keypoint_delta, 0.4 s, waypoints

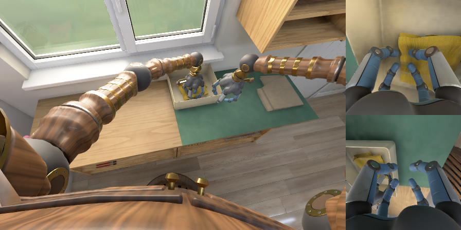R 288 766 533, -15 99 8, -55 -2 -83, 51, tips 0 -35 179, 35 1 179, 0 35 179, -35 0 179. L 141 899 640, 5 99 -15, -90 11 43, 43, tips 0 32 180, 31 0 179, 0 -31 179, -32 0 179. Base. Camera 1777, 0 88 47, 100 0 0

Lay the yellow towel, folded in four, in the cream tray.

R499499500504501505498501498t500500500i500500500m500500500r500500500 L500491501504499497496500501t500499500i500500500m500500500r500500500 B500500500
